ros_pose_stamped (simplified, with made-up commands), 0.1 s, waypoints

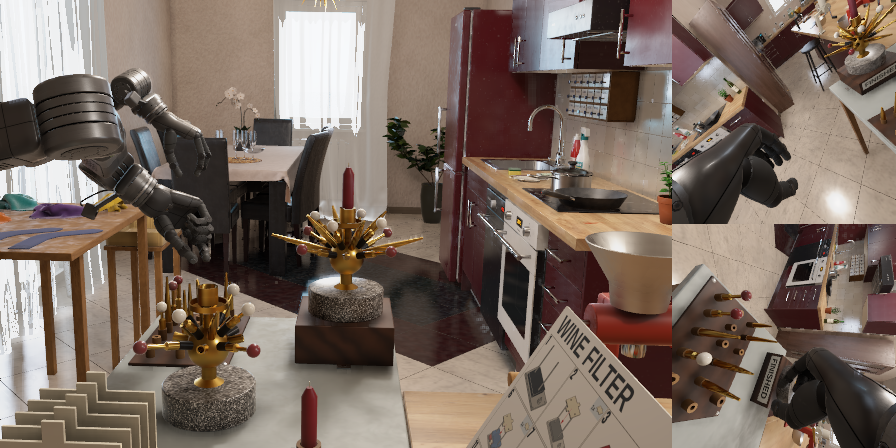R 482 -49 1081, 44 -54 -72, 69 72 -12, 9, tips 15 30 124, 15 64 126, 7 44 74, -10 41 66, -21 39 59. L 490 334 1183, 9 -2 -100, -98 18 -9, 26, tips 15 -26 125, 21 -67 125, 4 -67 125, -12 -67 122, -28 -70 109. Base. Camera 397 -1275 1391, 26 94 -20, 96 -26 2
right_pose: {position: {x: 0.4820, y: -0.0491, z: 1.0806}, orientation: {x: 0.325, y: 0.869, z: -0.189, w: 0.323}}
right_gripper: {position: 0.0089}
right_thumb: {thumb_x: 0.0149, thumb_y: 0.0300, thumb_z: 0.1244}
right_index: {index_x: 0.0151, index_y: 0.0640, index_z: 0.1259}
right_middle: {middle_x: 0.0067, middle_y: 0.0437, middle_z: 0.0744}
right_ring: {ring_x: -0.0098, ring_y: 0.0407, ring_z: 0.0660}
right_little: {little_x: -0.0214, little_y: 0.0387, little_z: 0.0593}
left_pose: {position: {x: 0.4900, y: 0.3343, z: 1.1831}, orientation: {x: -0.641, y: 0.766, z: -0.036, w: 0.029}}
left_gripper: {position: 0.0258}
left_thumb: {thumb_x: 0.0152, thumb_y: -0.0265, thumb_z: 0.1245}
left_index: {index_x: 0.0209, index_y: -0.0672, index_z: 0.1254}
left_middle: {middle_x: 0.0039, middle_y: -0.0673, middle_z: 0.1249}
left_ring: {ring_x: -0.0124, ring_y: -0.0674, ring_z: 0.1217}
left_little: {little_x: -0.0276, little_y: -0.0697, little_z: 0.1092}
base: {forward: 0.0000, left: 0.0000, turn_left: 0.000}

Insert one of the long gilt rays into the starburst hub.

right_pose: {position: {x: 0.4739, y: -0.0386, z: 1.0545}, orientation: {x: 0.319, y: 0.880, z: -0.145, w: 0.321}}
right_gripper: {position: 0.0085}
right_thumb: {thumb_x: 0.0150, thumb_y: 0.0306, thumb_z: 0.1244}
right_index: {index_x: 0.0150, index_y: 0.0638, index_z: 0.1258}
right_middle: {middle_x: 0.0066, middle_y: 0.0438, middle_z: 0.0745}
right_ring: {ring_x: -0.0099, ring_y: 0.0407, ring_z: 0.0654}
right_little: {little_x: -0.0207, little_y: 0.0390, little_z: 0.0583}
left_pose: {position: {x: 0.4904, y: 0.3345, z: 1.1827}, orientation: {x: -0.645, y: 0.763, z: -0.035, w: 0.027}}
left_gripper: {position: 0.0255}
left_thumb: {thumb_x: 0.0152, thumb_y: -0.0265, thumb_z: 0.1246}
left_index: {index_x: 0.0209, index_y: -0.0665, index_z: 0.1256}
left_middle: {middle_x: 0.0041, middle_y: -0.0670, middle_z: 0.1254}
left_ring: {ring_x: -0.0124, ring_y: -0.0669, ring_z: 0.1217}
left_little: {little_x: -0.0274, little_y: -0.0689, little_z: 0.1091}
base: {forward: -0.0003, left: 0.0006, turn_left: 0.000}
